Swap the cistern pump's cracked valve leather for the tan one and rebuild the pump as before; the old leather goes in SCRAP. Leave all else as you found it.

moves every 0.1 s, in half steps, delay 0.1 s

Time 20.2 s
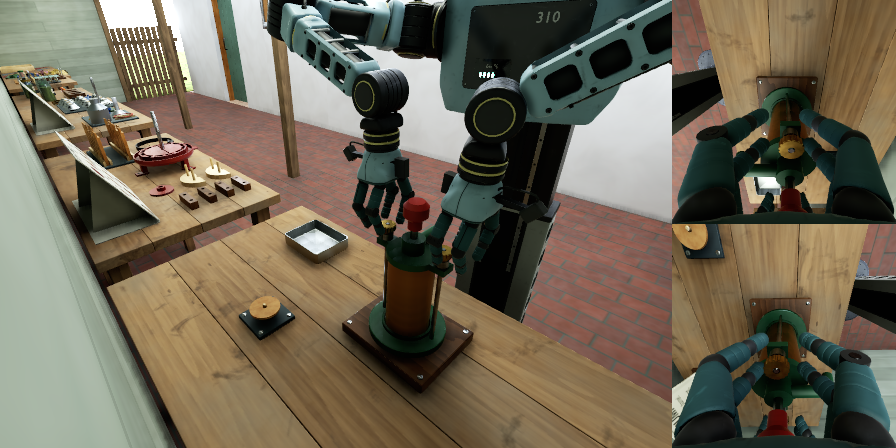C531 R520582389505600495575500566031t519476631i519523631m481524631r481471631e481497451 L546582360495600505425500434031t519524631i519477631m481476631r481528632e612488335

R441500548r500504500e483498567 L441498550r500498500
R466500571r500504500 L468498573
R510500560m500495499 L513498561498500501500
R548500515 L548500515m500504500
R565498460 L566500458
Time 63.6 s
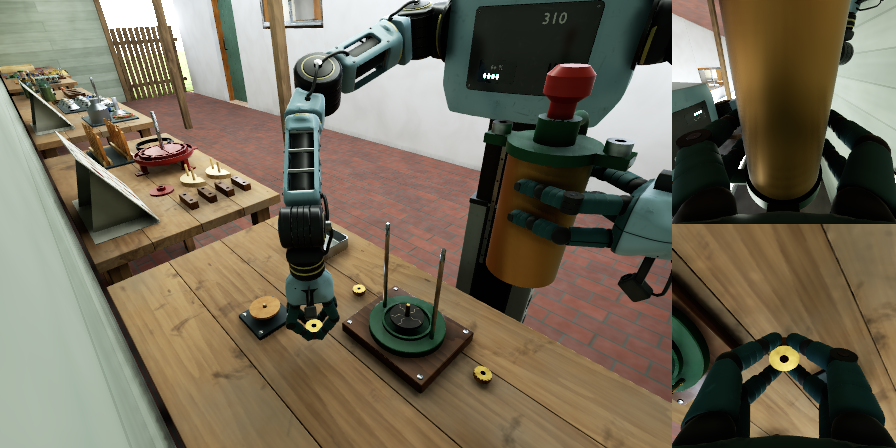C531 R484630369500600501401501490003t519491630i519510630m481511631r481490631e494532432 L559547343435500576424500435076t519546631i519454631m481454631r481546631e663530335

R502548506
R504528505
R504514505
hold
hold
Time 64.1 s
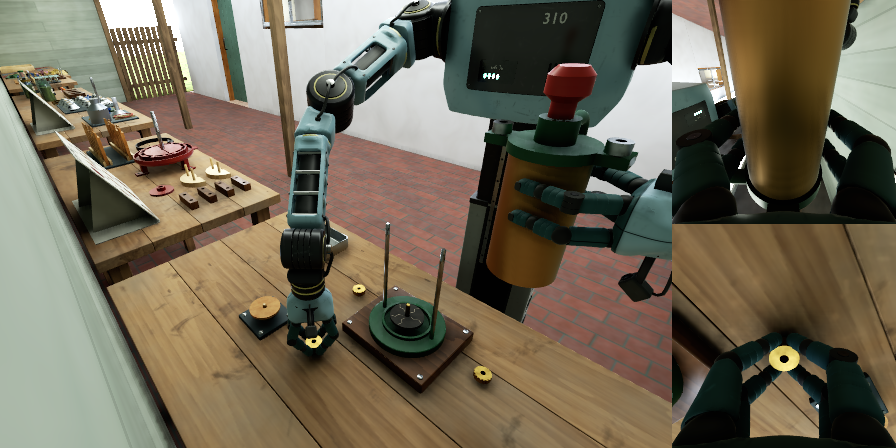C531 R484637369500600500401500490003t519491630i519510630m481511631r481490631e498537431 L559547343435500576424500435076t519546631i519454631m481454631r481546631e663530335

hold
hold
Ri501490496m501487494r501511495
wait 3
Rt499504499i500495498m500493498r500506498
Rt500499500i500499500m500501500r500501500
Rt500498500i500502500m500502500r500498500
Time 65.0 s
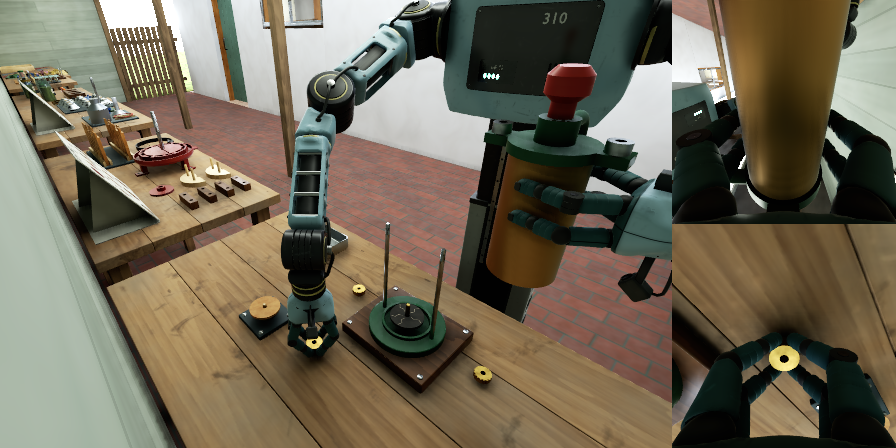C531 R484637369500600500401500490004t519491631i519511630m481511631r481490631e498537431 L559547343435500576424500435076t519546631i519454631m481454631r481546631e663530335

Rt500496500i500504500m500504500r500496500
Rt500489500i500511500m500510500r500489500
Rt499474499i500526500m500524499r500475499
Rt499472500i500528500m500527499r500471499
Rt500481500i500520500m500520500r500479500
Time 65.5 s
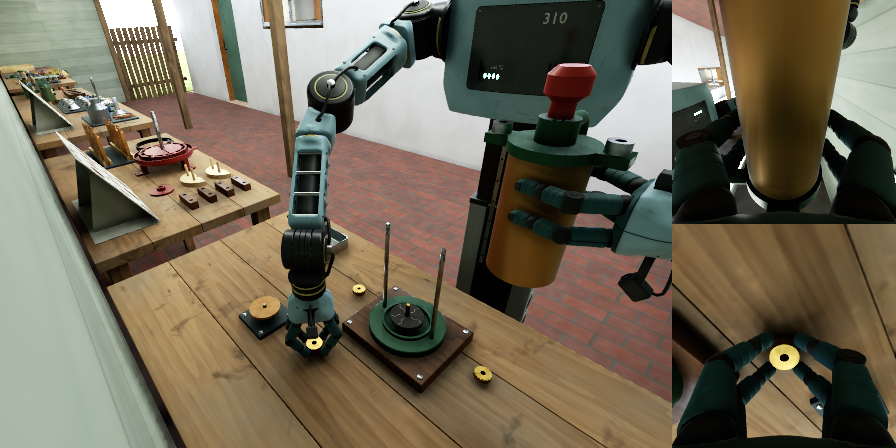C531 R484637369500600500401500490039t519472631i519527631m481526631r481474631e498537431 L559547343435500576424500435076t519546631i519454631m481454631r481546631e663530335

Rt500492500
Ri500503500
hold
hold
R503486508
R503468508
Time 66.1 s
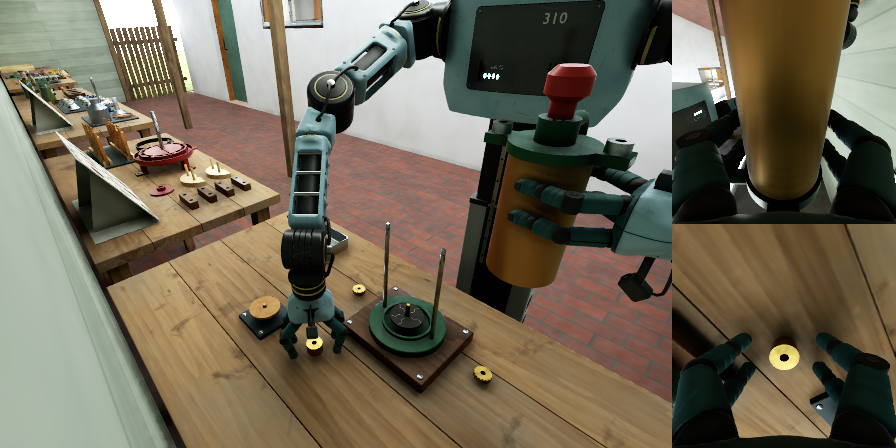C531 R484637369500600500401500490066t519459631i519541631m481541631r481459631e497537431 L559547343435500576424500435076t519546631i519454631m481454631r481546631e663530335

R506440506
R512410509
R527386512
R544372516e457412528
R560370519
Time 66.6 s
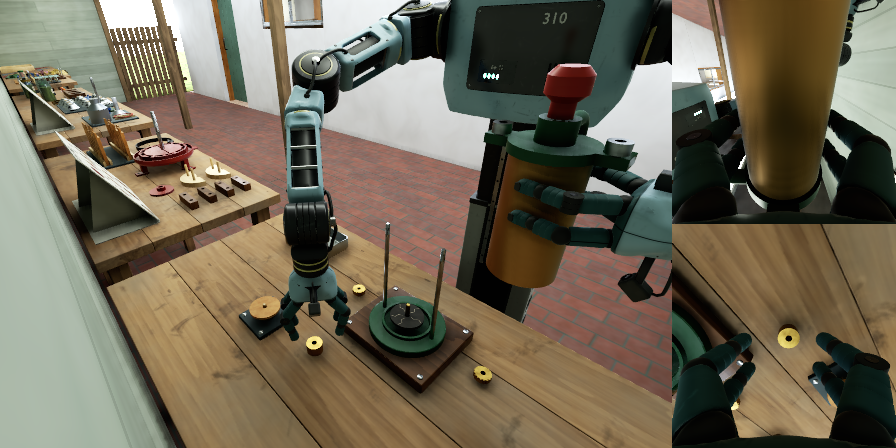C531 R487620369499600499401499489066t519459631i519541631m481541631r481458631e489524436 L559547343435500576424500435076t519546631i519454631m481454631r481546631e663530335

R573374521
R586390523
R602414524
R619442524
R633468523
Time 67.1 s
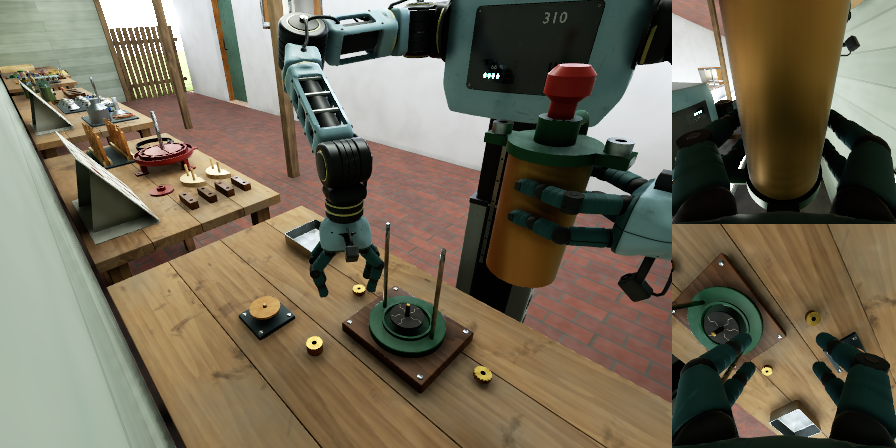C531 R505600372499600499401499490066t519459631i519541631m481541631r481458631e485511439 L559547343435500576424500435076t519546631i519454631m481454631r481546631e663530335

R637492522
R628516521e531510449
R601544518e530524453
R564572514e529538460
R535582509
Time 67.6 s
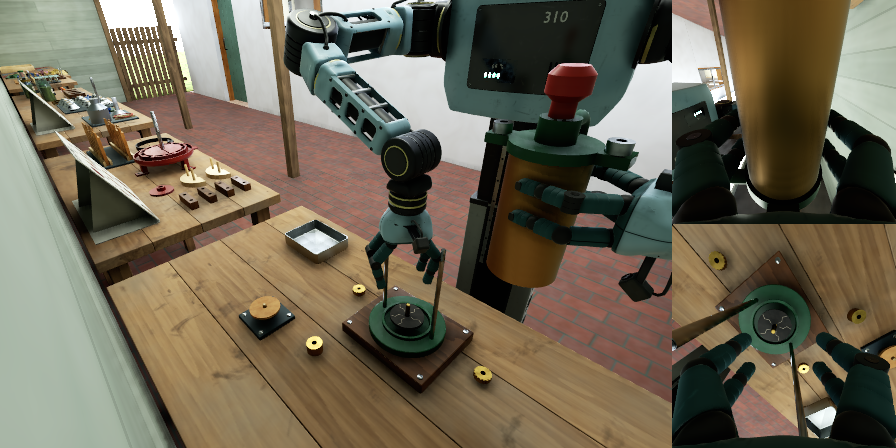C531 R528605375499600500401499490066t519459631i519541631m481541631r481458631e490513431 L559547343435500576424500435076t519546631i519454631m481454631r481546631e663530335

R513574508
R505552507
R502530506
hold
hold
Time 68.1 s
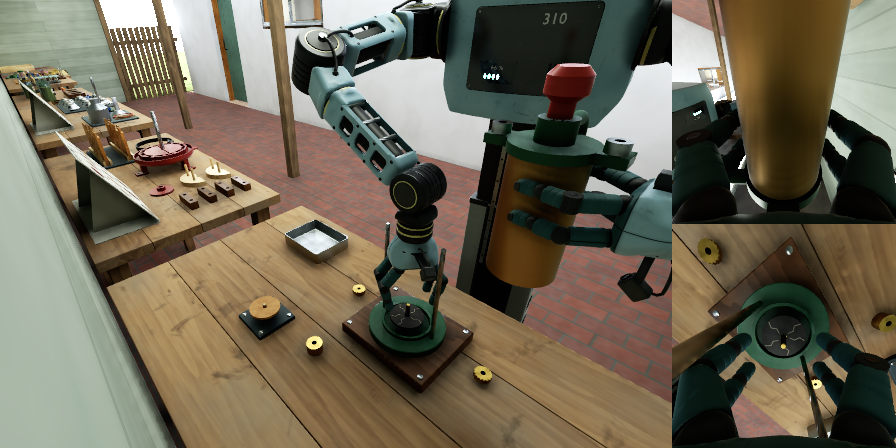C531 R530616375500600500401500490066t519459631i519541631m481541631r481458631e493519429 L559547343435500576424500435076t519546631i519454631m481454631r481546631e663530335

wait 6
R499498504
hold
hold
hold
R500506506
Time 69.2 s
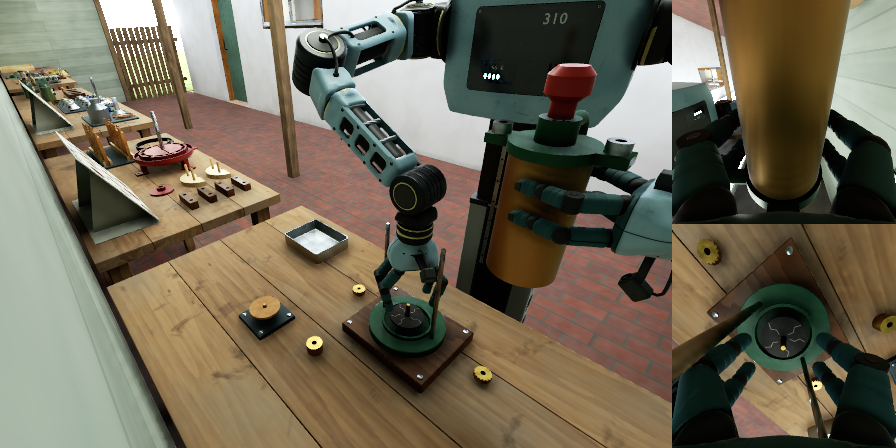C531 R530616375500600500401500490066t519459631i519541631m481541631r481458631e493519429 L559547343435500576424500435076t519546631i519454631m481454631r481546631e663530335

R500516506
R502528506
R502538506
R500542506499498498500
R500542506
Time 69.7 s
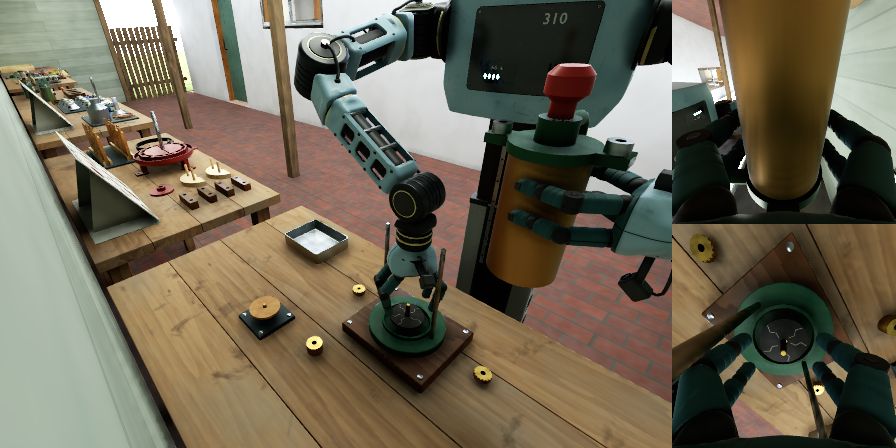C531 R530621375500600500401500489066t519459631i519541631m481541631r481458631e494523428 L559547343435500576424500435076t519546631i519454631m481454631r481546631e663530335

R500534506
R502526506500500500500
hold
R501506504
hold
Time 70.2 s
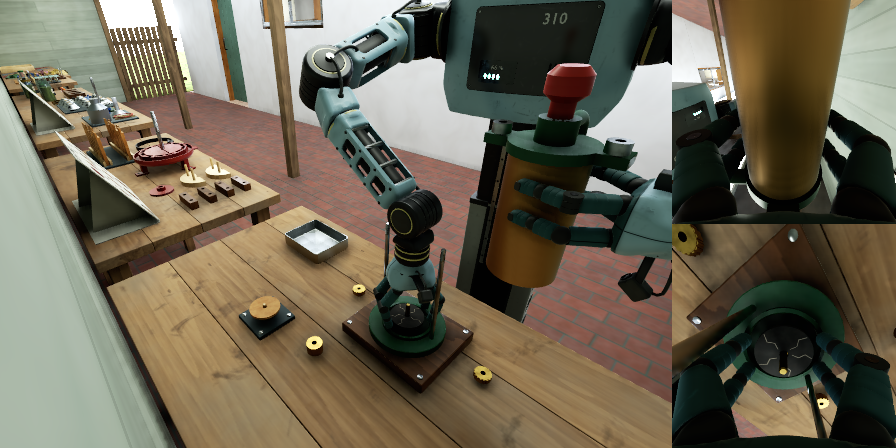C531 R530627375500600501401500489066t519459631i519541631m481541631r481458631e496526427 L559547343435500576424500435076t519546631i519454631m481454631r481546631e663530335

hold
hold
Rt500512500i500488500m500489500r500511500
hold
Rt500511500i500489500m500489500r500511500
Rt500501500i500499500m500500499r500501500
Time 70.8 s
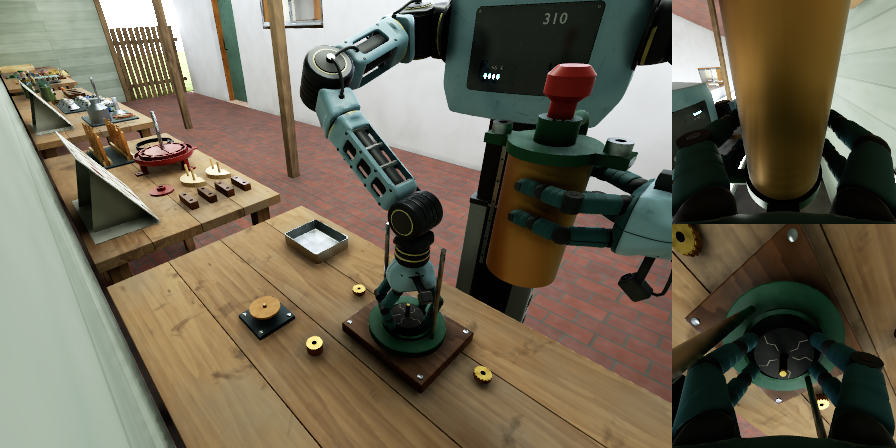C531 R530627375500600501401500489051t519467631i519534631m481536632r481466632e496526427 L559547343435500576424500435076t519546631i519454631m481454631r481546631e663530335

Rt500504499i500494499m500494499r500506499
Rt500508499i500487498m500488498r500512498
Rt500511498i500483497m500483498r500516497
hold
hold
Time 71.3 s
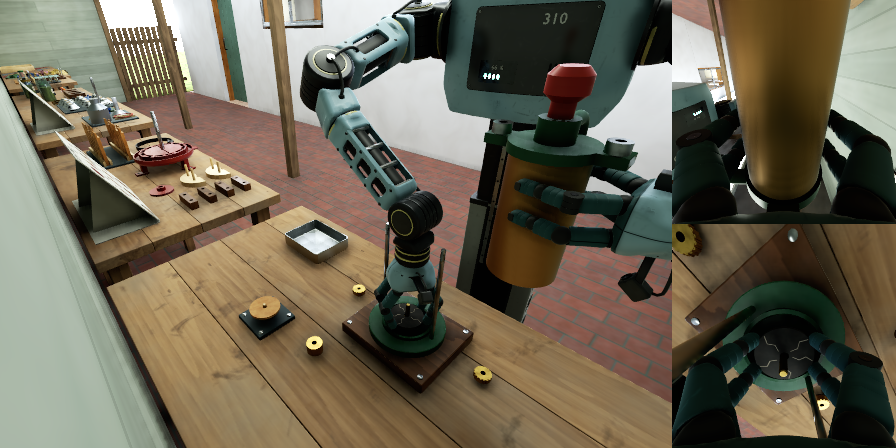C531 R530627375500600500401500489049t519468631i519533631m481535631r481467631e496526427 L559547343435500576424500435076t519546631i519454631m481454631r481546631e663530335

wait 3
R500480506
R500458506
R499424504
R499396504
R493380505
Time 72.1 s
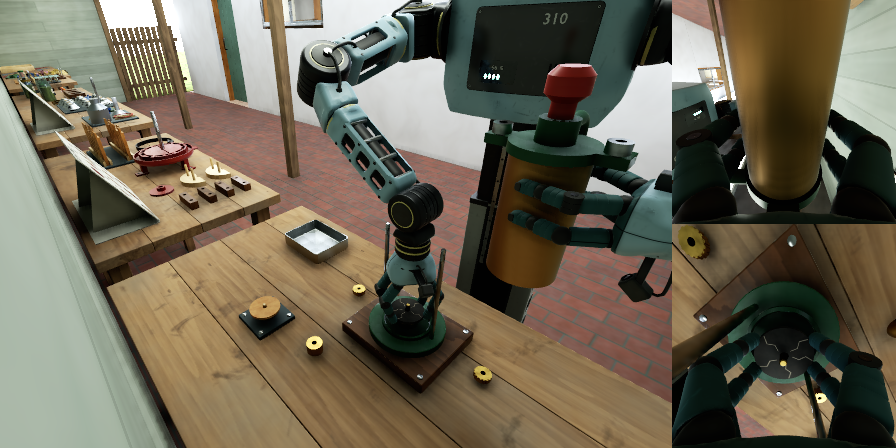C531 R530620375500600500401500489049t519468631i519533631m481534631r481467631e493520429 L559547343435500576424500435076t519546631i519454631m481454631r481546631e663530335

R484378503
R456400501
R423428497
R392460493
R370480492e478488535
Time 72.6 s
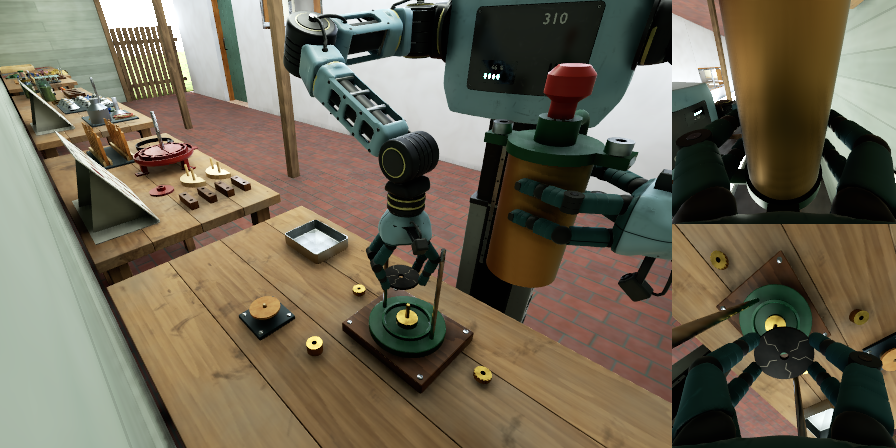C531 R521600374500600500401500489049t519468631i519533631m481534631r481467631e487511436 L559547343435500576424500435076t519546631i519454631m481454631r481546631e663530335

R361494498500504500500
R359500509498508501500
R366508530499514503500
R377514554499520503500
R406522582499526503500
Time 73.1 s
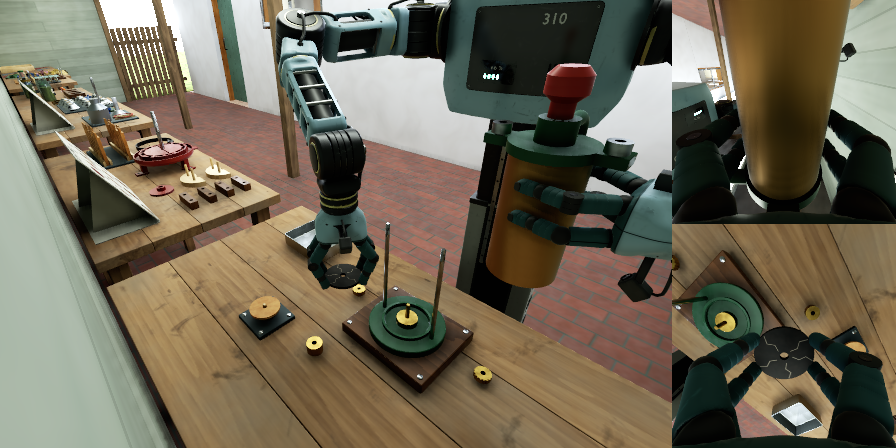C531 R496599374501600500400501493049t519468631i519533631m481534631r481467631e483510443 L559547343435500576424500435076t519546631i519454631m481454631r481546631e663530335

R433526606501534502500
R464530627500538500500
R483532639500542500500
R493534644500542500500
R498534647500542500500
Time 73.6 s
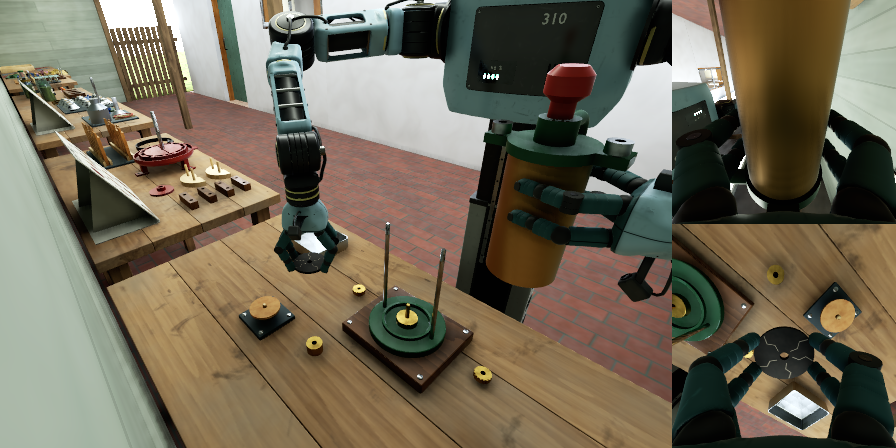C531 R482606397500600500402500518049t519468631i519533631m481534631r481467631e478512467 L559547343435500576424500435076t519546631i519454631m481454631r481546631e663530335

R498534647502542499500
R500534646500542500500e519522627
R500534646502544499500e529526625
R498534647500544500500e538518620
R496534647502544499500
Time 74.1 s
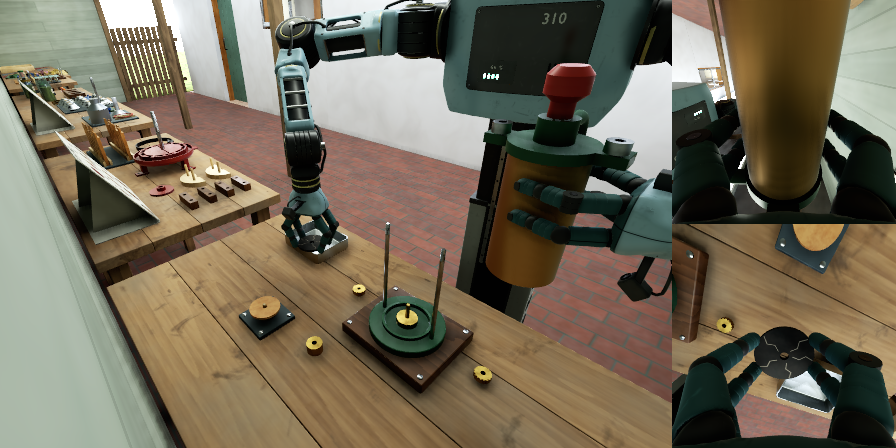C531 R482613426501600500412501547049t519468631i519533631m481534631r481467631e482515493 L559547343435500576424500435076t519546631i519454631m481454631r481546631e663530335

R498534645500542500500
R498532639503540501500
R500530627501536502500
R500522602500530500500
R501516576500522500500
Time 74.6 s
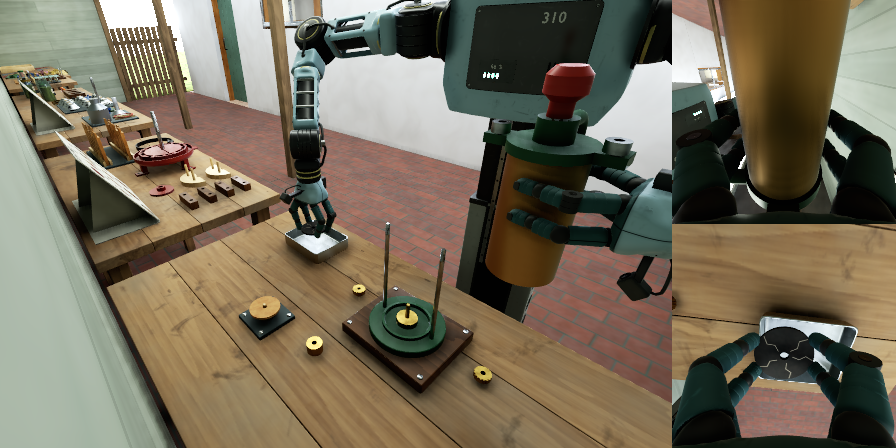C531 R481620453500600500428500570049t519468631i519533631m481534631r481467631e492514512 L559547343435500576424500435076t519546631i519454631m481454631r481546631e662530335

R501510546
hold
hold
R502498506
hold
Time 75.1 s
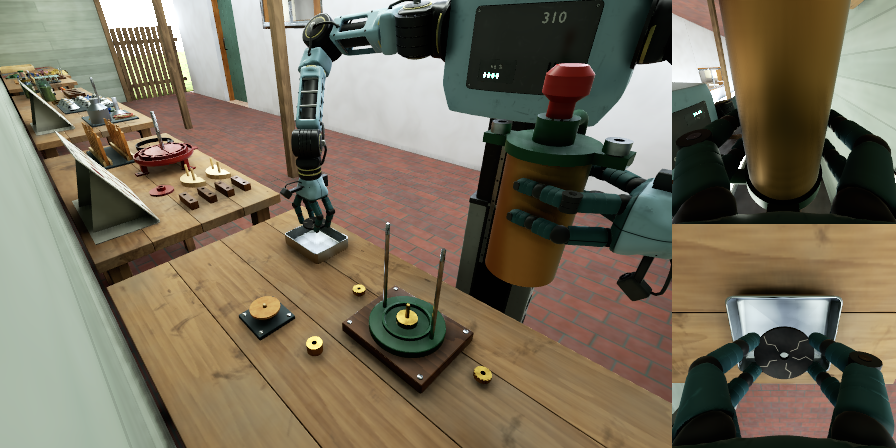C531 R481622461500600500434500575049t519468631i519533631m481534631r481467631e494513515 L558547343435500576424500435076t519546631i519454631m481454631r481546631e662530335

hold
hold
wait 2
R503500501500502500500
hold
Rt499509498i501484497m501485497r501515497
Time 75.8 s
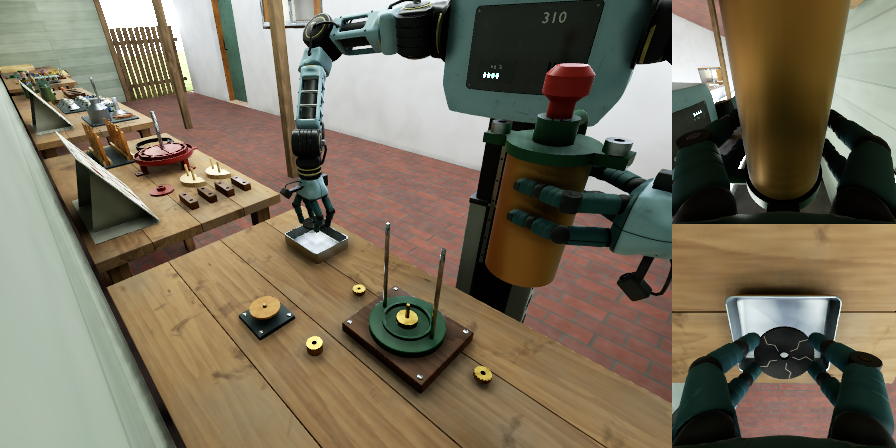C531 R481622461500600500434500575049t519468631i519533631m481534631r481467631e494513515 L558547343435500576424500435076t519546631i519454631m481454631r481546631e662530335

hold
hold
R501516504
R503534503
R503556503
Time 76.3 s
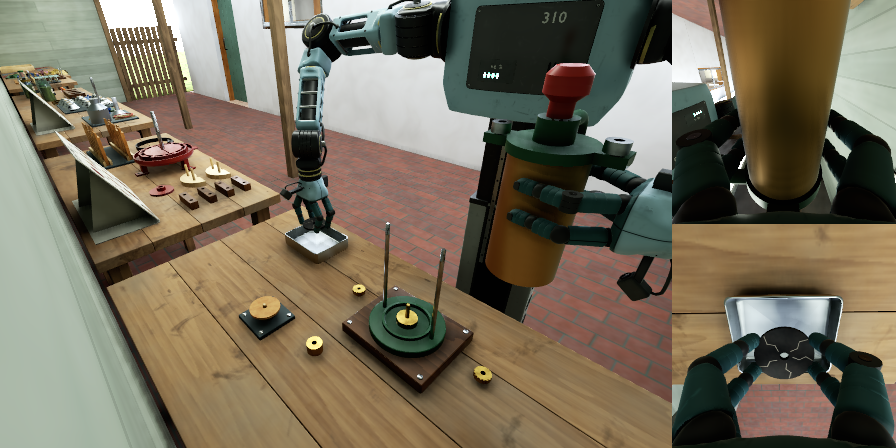C531 R481624461501600500434500575049t519468631i519533631m481534631r481467631e493514513 L559547343435500576424500435076t519546631i519454631m481454631r481546631e662530335

R503568503
R503566503
R503554503e480526462
R503532503
R503516503499500503500 L504488505
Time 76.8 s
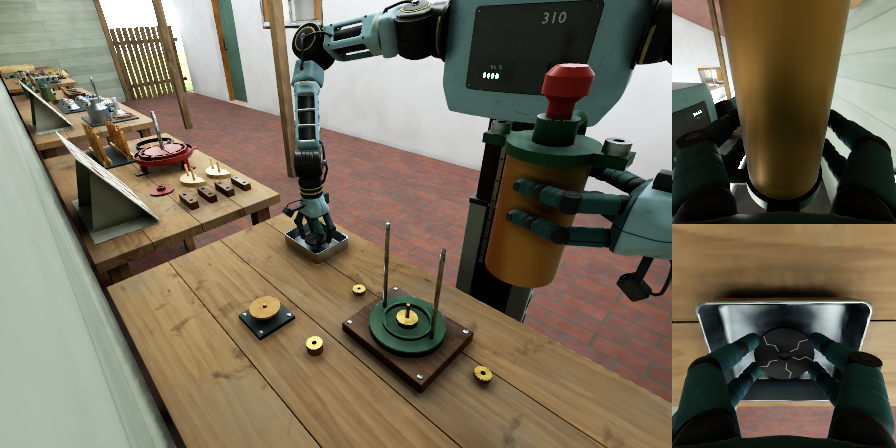C531 R481636461501600500434500575049t519468631i519533631m481534631r481467631e488519505 L558547343435500576424500435076t519546631i519454631m481454631r481546631e663530335

hold
hold
hold
hold
Rt500505500i501492499m501493499r501507499
Rt500501500i500501500m500501500r500501500
